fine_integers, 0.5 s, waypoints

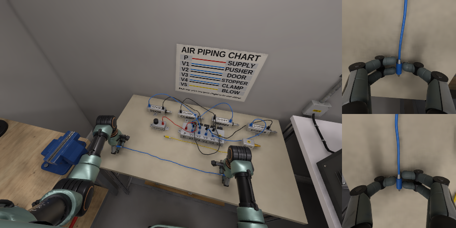R 416 -229 -1, 0 0 -100, 100 -7 0, 10, tips 0 -14 129, 12 13 130, -12 13 130. L 520 343 -1, 1 0 -100, -100 10 -1, 10, tips 0 14 129, 12 -13 130, -12 -13 130. Base. Camera 130 8 770, 66 6 -75, 10 -100 0
41634,-22936,-143,23006,21360,15,1029,0,-1433,12885,1152,1287,12993,-1151,1325,12997,52044,34315,-124,-21076,23246,-99,1003,0,1434,12892,1151,-1265,13022,-1152,-1294,13020,0,0,0

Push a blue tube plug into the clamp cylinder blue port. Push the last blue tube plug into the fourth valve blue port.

41517,-22937,-443,23021,21382,-30,0,0,-589,12416,1152,430,12684,-1152,425,12676,51824,34310,-412,-21100,23279,-51,0,0,519,12375,1152,-387,12664,-1152,-435,12655,-11,10,3
